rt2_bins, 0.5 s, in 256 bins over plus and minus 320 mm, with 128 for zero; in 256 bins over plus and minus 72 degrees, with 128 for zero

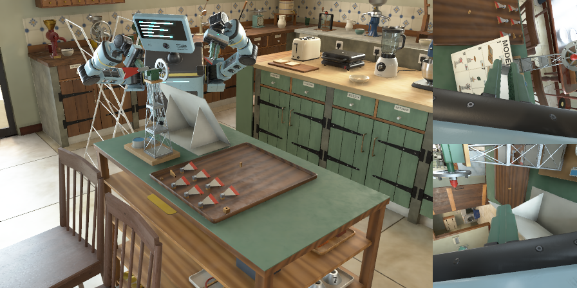R 611 -128 1236, 72 49 -49, -24 -48 -84, 0. L 632 200 1299, 72 -17 -68, 18 -89 41, 12. Base. Camera 2567 80 1692, -92 6 -40, 7 100 -1

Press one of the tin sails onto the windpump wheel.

0 166 131 140 167 110 120 255 142 91 125 77 111 136 255 128 128 128
